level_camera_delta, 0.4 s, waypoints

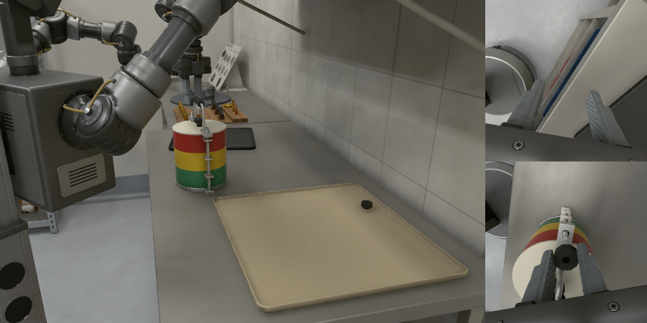R -149 251 1220, 0 100 0, 75 0 67, 26. L -408 362 1548, 0 100 1, 86 -1 51, 49. Base. Camera 484, 0 35 94, 100 0 0

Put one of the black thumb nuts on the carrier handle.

R499503502499499500474 L500500500 B500500500
